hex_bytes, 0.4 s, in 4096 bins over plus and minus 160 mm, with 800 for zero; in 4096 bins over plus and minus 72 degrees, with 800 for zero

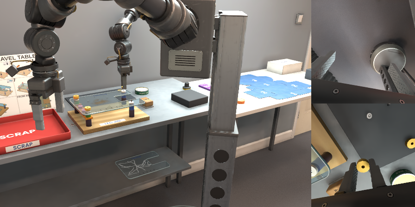R -163 518 1585, 0 100 0, -27 0 96, 25. L -287 351 791, 0 100 0, 15 0 99, 110. Base. Camera 1453, 1 36 93, 100 -2 0

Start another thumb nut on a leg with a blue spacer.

8686C268A7FC801328D8A800800800800800800000800800800
